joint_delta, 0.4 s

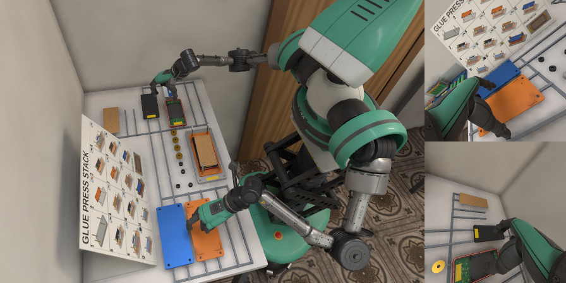R joints 49 44 -26 109 25 -104 60, 559 -307 118, -1 1 -100, 80 -61 -1, 71, tips 15 4 125, 24 90 125, 7 90 125, -10 40 66, -22 39 60. L joints 28 44 -21 123 29 -84 36, 509 217 53, 2 0 -100, -100 1 -2, 96, tips 15 11 123, 23 -103 125, 7 -105 125, -10 -40 66, -22 -39 60. Torso joints 208. Base. Camera 647 577 948, -20 -59 -78, -97 25 6

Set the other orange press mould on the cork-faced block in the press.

R509500502475489502502501t500500500i500500500m500500500r500500500l500500499 L500500500500500500500500t500500501i500498500m500500500r500500499l500500500 B500500500
